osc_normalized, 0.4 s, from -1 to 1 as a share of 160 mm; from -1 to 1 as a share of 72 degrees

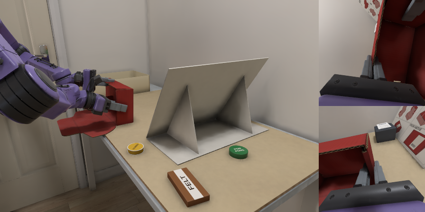R 497 -66 843, 92 1 -38, 1 -100 0, 17. L 510 84 919, 92 -37 -15, -17 0 -99, 7. Base. Camera 220 -837 1112, 48 82 -31, 86 -51 -2

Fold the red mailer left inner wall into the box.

[0.001, -0.002, -0.004, 0.000, 0.000, 0.000, 0.99, 0.000, 0.003, 0.000, 0.000, 0.000, 0.000, 0.99, 0.000, 0.000, 0.000]
